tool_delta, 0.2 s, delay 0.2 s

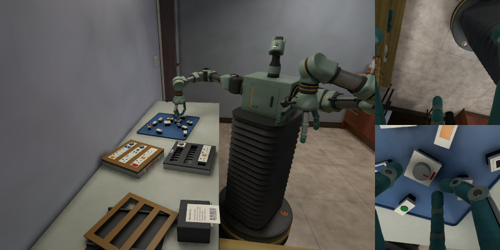R -69 591 1443, 0 100 0, 41 0 91, 38, tips 0 -58 147, 10 6 147, -10 6 147. L 427 363 716, 0 100 0, -70 0 72, 142, tips 0 82 147, 71 -41 147, -71 -41 147. Base. Camera 658, -1 43 90, 100 1 0

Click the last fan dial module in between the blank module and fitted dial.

R501498522500501500501t500499500i500500500m500501499 L500500500500500500500
